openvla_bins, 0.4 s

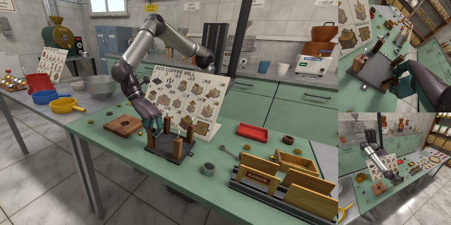R -68 70 595, -4 91 42, 86 24 -45, 19, tips 15 30 124, 24 64 125, 7 64 125, -10 43 55, -22 42 50. Base. Camera 419, 4 -89 -45

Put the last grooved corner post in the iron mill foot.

128 128 128 128 128 128 56 127 114 131 129 135 129 128 137 131 128 128 128 128 128 128 128 128 128
